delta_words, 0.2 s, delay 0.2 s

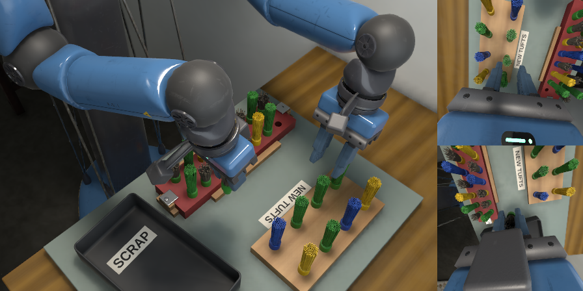R 16 568 394, 17 97 18, 70 0 -71, 22. L 182 597 440, -18 97 -17, -70 0 71, 34. Base. Camera 1549, 0 78 62, 100 0 0

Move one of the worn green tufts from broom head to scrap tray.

R left 38 down 25 near 80 tipaway 0 close 22 L left 7 down 10 near 17 tipaway 0 B500500500
